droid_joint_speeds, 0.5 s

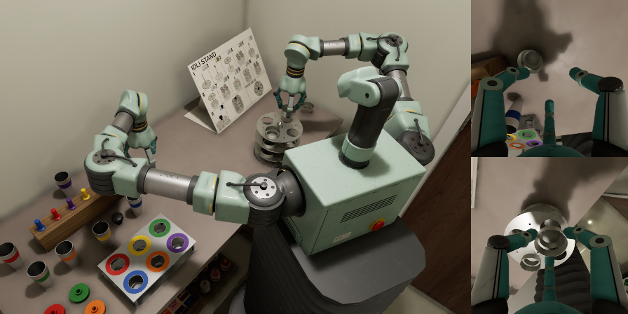R joints 109 30 -101 102 -107 103 7, 484 -123 188, 0 -1 -100, -86 -51 0, 48, tips 0 -30 146, 30 16 146, -28 16 146. L joints 94 61 -97 90 -120 104 -50, 507 413 92, 0 -1 -100, 69 -72 1, 73, tips 0 45 147, 38 -22 147, -39 -22 147. Torso joints 354. Base. Camera -360 479 969, 63 -30 -72, -39 -92 4

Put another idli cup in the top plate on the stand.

[0.00, 0.00, 0.00, 0.00, 0.00, 0.00, 0.00, 0.76, 0.000, 0.000, 0.000, 0.000, 0.000, 0.000, 0.000, 0.000, 0.000, -0.04, 0.01, -0.02, -0.16, 0.03, -0.06, -0.21, 0.48, 0.000, 0.000, 0.000, 0.000, 0.000, 0.000, 0.000, 0.000, 0.000, 0.000, 0.000, 0.000, 0.000]
